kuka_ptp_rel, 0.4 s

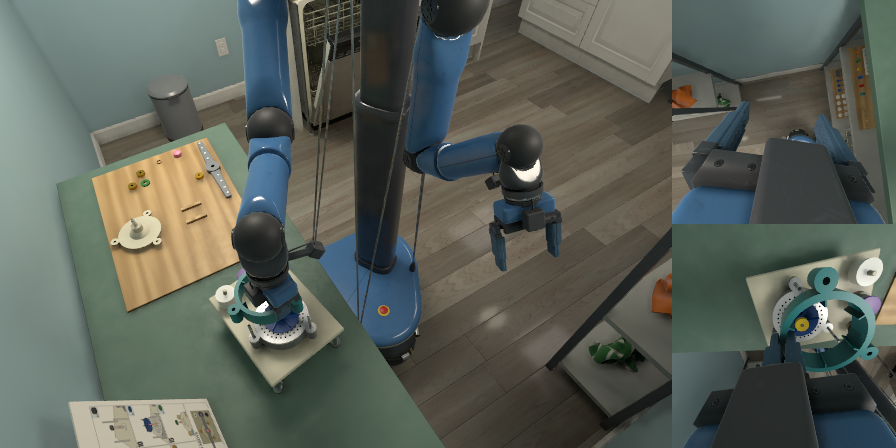R joints -35 48 58 0 -107 55, 580 135 212, 0 -1 -100, -34 -94 1, 9. L joints 58 -9 145 0 -109 -18, 254 498 237, 24 40 -88, 66 -73 -15, 94. Torso joints 809. Base. Camera 838 447 930, -52 -35 -78, -52 86 -4

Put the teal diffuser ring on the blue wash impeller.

R: PTP_REL {A1 -1.56, A2 1.88, A3 -4.61, A4 0.06, A5 2.99, A6 1.05}
R: GRIP(0.0)
L: PTP_REL {A1 0.12, A2 0.04, A3 -0.08, A4 0.08, A5 0.02, A6 -0.07}
